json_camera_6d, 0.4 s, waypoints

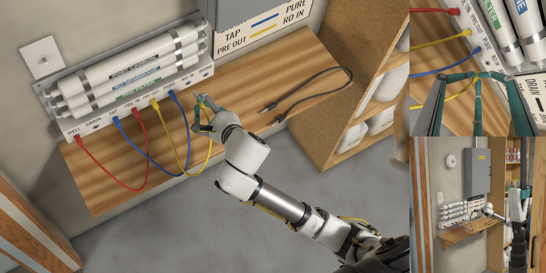R -9 -87 1380, -36 -41 84, 64 -76 -10, 10, tips 0 -13 200, 7 3 199, -11 8 200. Base. Camera 2092, 0 -43 -90
{"arm": {"position": [-0.009, -0.087, 1.380], "rotation": [-0.675, -0.505, -0.538, 0.644, -0.759, -0.096], "gripper": 0.010, "thumb": [0.000, -0.013, 0.200], "index": [0.007, 0.003, 0.199], "middle": [-0.011, 0.008, 0.200]}, "base": [0.000, 0.000, 0.000]}

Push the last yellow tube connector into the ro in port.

{"arm": {"position": [-0.009, -0.087, 1.380], "rotation": [-0.676, -0.504, -0.537, 0.642, -0.761, -0.094], "gripper": 0.000, "thumb": [0.000, -0.007, 0.199], "index": [0.004, 0.002, 0.198], "middle": [-0.005, 0.003, 0.198]}, "base": [0.000, 0.000, 0.000]}
